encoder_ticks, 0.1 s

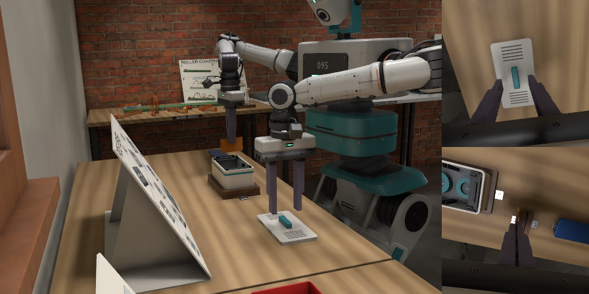R joints 120 57 -117 129 -78 79 73, 347 -225 115, 0 0 -100, -10 -100 0, 2. L joints 98 51 -105 105 -87 80 -48, 452 247 55, 0 0 -100, 98 -18 0, 50. Torso joints 316. Base. Camera 965 995 416, -42 -88 -23, -90 44 -4
3418,2695,715,3518,1158,2946,2878,2,3165,2628,848,3240,1056,2959,1506,50,316,0,0,2048

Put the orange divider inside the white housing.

3430,2589,745,3453,1219,2940,2859,0,3164,2628,848,3240,1056,2958,1506,50,317,0,0,2048
